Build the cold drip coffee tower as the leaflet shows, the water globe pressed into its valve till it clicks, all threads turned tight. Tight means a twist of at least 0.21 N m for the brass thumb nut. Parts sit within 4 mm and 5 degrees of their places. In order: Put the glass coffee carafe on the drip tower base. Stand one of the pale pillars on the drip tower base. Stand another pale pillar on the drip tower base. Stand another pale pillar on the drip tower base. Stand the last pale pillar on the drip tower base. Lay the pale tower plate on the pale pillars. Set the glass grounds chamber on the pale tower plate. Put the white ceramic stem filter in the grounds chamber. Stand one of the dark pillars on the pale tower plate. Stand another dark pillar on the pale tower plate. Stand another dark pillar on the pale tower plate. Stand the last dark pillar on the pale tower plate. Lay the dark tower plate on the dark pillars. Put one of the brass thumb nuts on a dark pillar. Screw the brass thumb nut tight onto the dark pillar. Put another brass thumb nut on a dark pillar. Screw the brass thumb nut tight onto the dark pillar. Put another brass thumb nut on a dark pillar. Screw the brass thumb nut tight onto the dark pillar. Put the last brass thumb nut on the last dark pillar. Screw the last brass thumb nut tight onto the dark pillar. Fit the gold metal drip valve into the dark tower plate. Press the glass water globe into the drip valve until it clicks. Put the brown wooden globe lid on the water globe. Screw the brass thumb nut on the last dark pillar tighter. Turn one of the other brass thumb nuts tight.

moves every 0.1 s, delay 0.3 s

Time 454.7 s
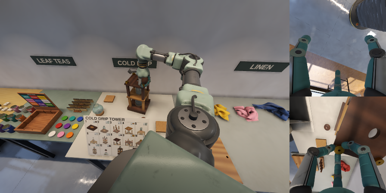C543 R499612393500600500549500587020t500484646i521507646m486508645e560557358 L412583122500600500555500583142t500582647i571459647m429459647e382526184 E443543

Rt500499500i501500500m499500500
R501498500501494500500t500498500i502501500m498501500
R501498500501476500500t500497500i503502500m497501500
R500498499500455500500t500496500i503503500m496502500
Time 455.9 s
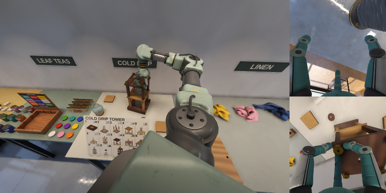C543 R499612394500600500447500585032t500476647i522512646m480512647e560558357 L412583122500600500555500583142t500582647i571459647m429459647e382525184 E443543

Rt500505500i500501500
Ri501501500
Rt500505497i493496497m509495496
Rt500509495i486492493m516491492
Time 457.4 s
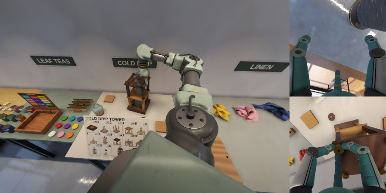C543 R499612394500600500459500591021t500483646i520508646m485510646e560558358 L412583122500600500555500583142t500582647i571459647m429459647e382525184 E443543

Ri478501491m513484490
R501499500500501500500i479503492m514483490
Rm513482490
hold
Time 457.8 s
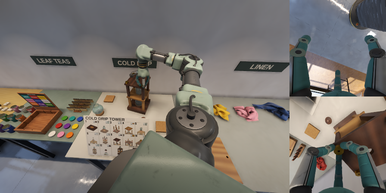C543 R499612394500600501491499600020t500484646i519504645m485512646e560558358 L412583122500600500555500583142t500582647i571459647m429459647e382526184 E443543

Ri479504492m513481490
R501499499500507500500
R501499499500519500500i479505492m513480490
R502499499500523500500
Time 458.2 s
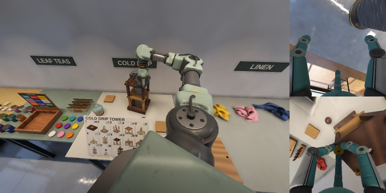C543 R499612394500600501492499600020t500484646i518505645m485512646e560558358 L412583122500600500555500583142t500582647i571459647m429459647e382526184 E443543

R502499499500518500500
Rm512479489
hold
hold
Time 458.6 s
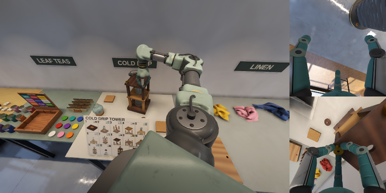C543 R499612393501600500508500600020t500484646i518506645m484512647e560558358 L412583122500600500555500583142t500582647i571459647m429459647e382526184 E443543

hold
R501499500500514501500
R501499500500524501500
R501499500500523500500
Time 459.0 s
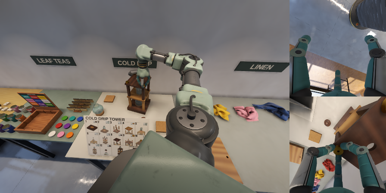C543 R499612393501600500513500599020t500484646i518506645m484512647e560558358 L412583122500600500555500583142t500582647i571459647m429459647e382525184 E443543

R502499500500515500500
hold
hold
hold
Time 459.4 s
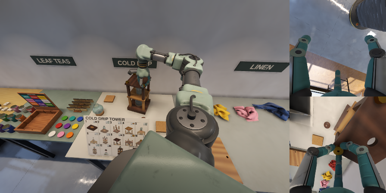C543 R499612393500600500531500595021t500484646i518505645m485513647e560557358 L412583122500600500555500583142t500582647i571459647m429459647e382525184 E443543

hold
Rt500506497i489501497m508489495
Rt500500499i499500500m501500500
Rt500498500i501501500m498500500
Rt500498500i502503500m496500500
Rt500497500i502504500m495500500
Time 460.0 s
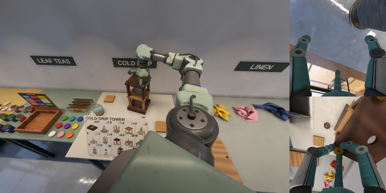C543 R499612393500600500534500594022t500483646i519504645m486514647e560557358 L412583122500600500555500583142t500582647i571459647m429459647e382525184 E443543

Rt500491500i506507500m492502500
Rt500489500i507509500m492502500
Rt500492501i504508501m494500500
Rt500497501i500505501
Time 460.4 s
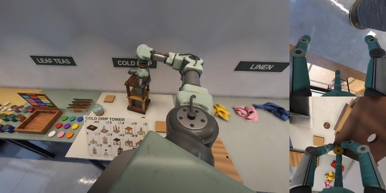C543 R499612394500600500535500594029t500480646i522506646m482515647e560557358 L412583122500600500555500583142t500582647i571459647m429459647e382525184 E443543

hold
R500496498t500501500
R500492498i498501500m500499500
R500485499i499501500
R500477499
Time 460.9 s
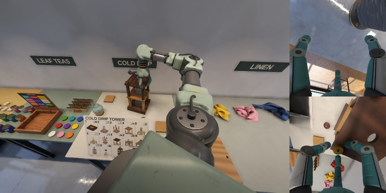C543 R499612394500600500535500594043t500471647i526514646m475515647e560557358 L412583122500600500555500583142t500582647i571459647m429459647e382525184 E443543

R496471497t500492500i507504500m493504500e492491503 Le500501502
R488467494
R478473491
R468488487
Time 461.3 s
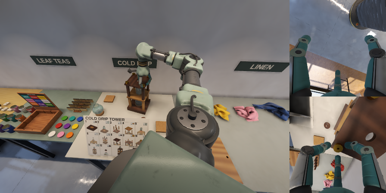C543 R499609393500600500535500594042t500471647i525515647m475515647e560557358 L412583122500600500555500583142t500582647i571459647m429459647e382525184 E443543

R468500487
hold
R490501495
hold
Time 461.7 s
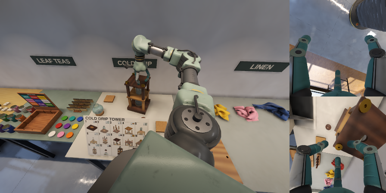C543 R493600392500600500535500594057t500463647i531519647m468518647e555554359 L412583122500600500555500583142t500582647i571459647m429459647e382525184 E443543

hold
hold
B501500501
R500499499 B507501509
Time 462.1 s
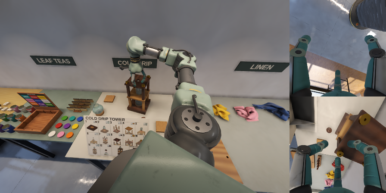C543 R488602389501600500535500594058t500463647i532519647m468519647e552554360 L412583122500600500555500583142t500582647i571459647m429459647e382525184 E443543

B518502525
B530504541
B539505552
B543506557
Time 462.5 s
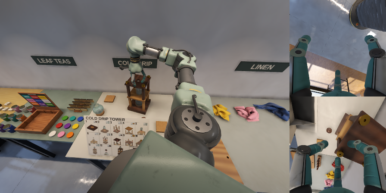C543 R488601390500600500535500594058t500463647i532519647m468519647e550554361 L412583122500600500555500583142t500582647i571459647m429459647e381525184 E443543

B541506556
B534505547
B524503533
B511502516
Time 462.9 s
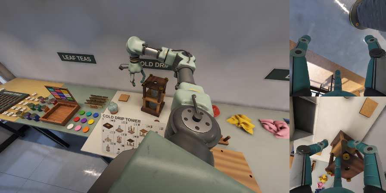C543 R487602390500600500535500594058t500463647i532519647m468519647e550554360 L412583122500600500555500583142t500582647i571459647m429459647e381526184 E443543

hold
hold
hold
hold
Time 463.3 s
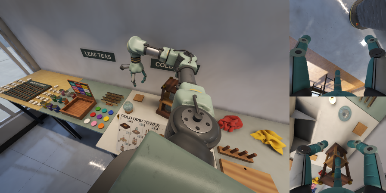C543 R490602388501600500535500594058t500463647i532519647m468519647e556554359 L414583121501600500555500583142t500582647i571459647m429459647e385524181 E443543

hold
hold
hold
hold
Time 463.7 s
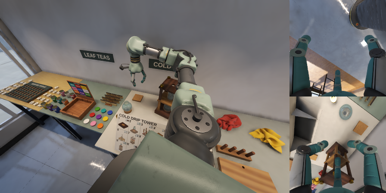C543 R487601390500600500535500594058t500463647i532519647m468519647e549554361 L412583122500600500555500584142t500582647i571459647m429459647e380525184 E443543

hold
hold
hold
hold
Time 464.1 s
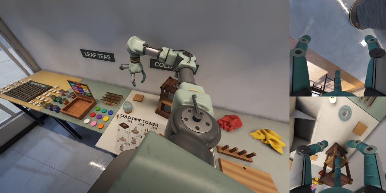C543 R488602389501600500535500594058t500463647i532519647m468519647e552554360 L413583122500600500555500583142t500582647i571459647m429459647e383525183 E443543

hold
R491510494
R482522488
R472538483
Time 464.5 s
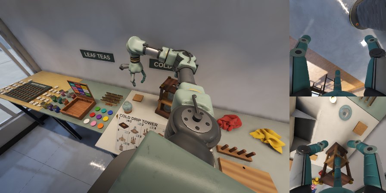C543 R488602390500600500535500594058t500463647i532519647m468519647e551554360 L412583122500600500555500583142t500582647i571459647m429459647e382525184 E443543

R465548482
R461556482
R460560483
R461562484500501500500
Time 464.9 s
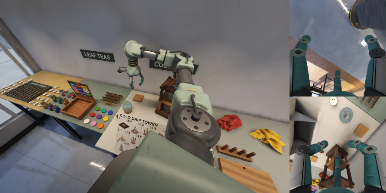C543 R483608387500600500535500594058t500463647i532519647m468519647e548556361 L412583122500600500555500583142t500582647i571459647m429459647e382525184 E443543

R462563484
R464563485
R464563486
R465564488
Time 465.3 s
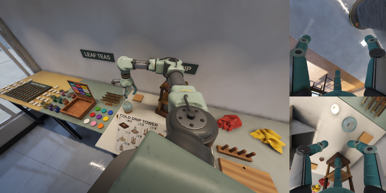C543 R470627382501600500536500593058t500463647i532519647m468519647e538563362 L412583122500600500555500583142t500582647i571459647m429459647e382525184 E443543

R465565488
R466565489
R468564490
R472557492501500501500
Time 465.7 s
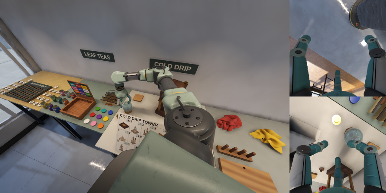C543 R458648378501600500536500593058t500463647i532519647m468519647e525574361 L413583122500600500555500583142t500582647i571459647m429459647e382525184 E443543

R478547493
R486530495
R494515497 L502499499
hold
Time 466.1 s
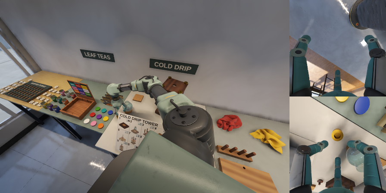C543 R447669375501600499536500593058t500463647i532519647m468519647e511586356 L413583122500600500555500583142t500582647i571459647m429459647e382525183 E443543

hold
hold
hold
hold
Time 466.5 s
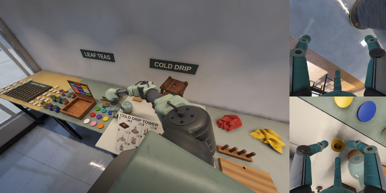C543 R444677374501600500536500593058t500463647i532519647m468519647e506591353 L413583122500600500555500583142t500582647i571459647m429459647e383525183 E443543

R502507500
R502515500500500501500
R502519500
R501517499
R501512499
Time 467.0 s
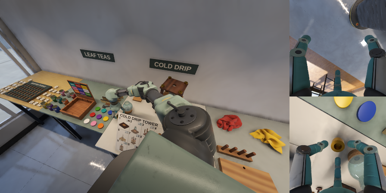C543 R444678374500600500536500593058t500463647i532519647m468519647e506592353 L413583122500600500555500583142t500582647i571459647m429459647e382525183 E443543

R501508499
R501504499
hold
hold
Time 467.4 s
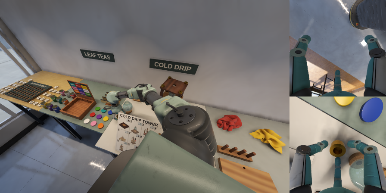C543 R444684374500600500536500593058t500463647i532519647m468519647e504595351 L413583122500600500555500583142t500582647i571459647m429459647e382525183 E443543

R501499500
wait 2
Rt500506500i496497500m505497500
hold
Rt500506500i496497500
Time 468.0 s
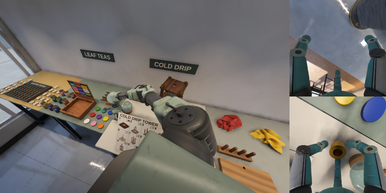C543 R444685374500600500536500593058t500463647i532519647m468519647e504596350 L413583122500600500555500583142t500582647i571459647m429459647e382525183 E443543

Rt500506500i496498500m505497500
Rt500506500i496498500m505497500
Rt500506500i496498500m505497500
Rt500501500i496498500m505497500
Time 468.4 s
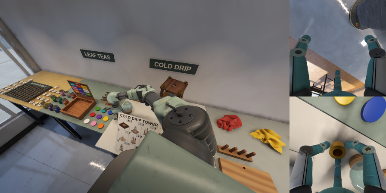C543 R444685374500600500536500593047t500470647i528516647m473516647e504596350 L413583122500600500555500583142t500582647i571459647m429459647e382525183 E443543

Ri496498500m500499499
Rt500504498i497498499m504497498
Rt500510497i492495497m509494496
Rt500513495i489494495m514492494
Rt500510497i491495496m512493496
